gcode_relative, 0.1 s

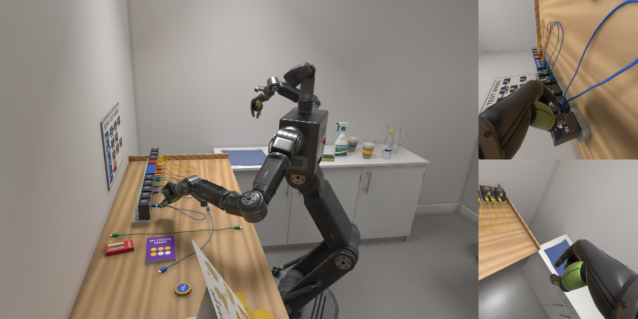R 371 -375 330, 4 4 -100, 86 -51 2, 7, tips 15 31 125, 15 63 125, 7 44 74, -10 40 66, -21 39 59. L 530 374 74, 68 32 -66, -42 91 1, 2, tips 16 -34 124, 16 -58 125, 6 -45 62, -10 -43 56, -22 -42 51. Base. Camera -242 1488 781, 33 -88 -35, -93 -36 3

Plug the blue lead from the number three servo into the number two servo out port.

T1 G91 G1 X0.0 Y0.0 Z0.0 A0.0 B0.0 C0.0 S6.7
T2 G91 G1 X0.0 Y0.0 Z0.0 A0.0 B0.0 C0.0 S0.0
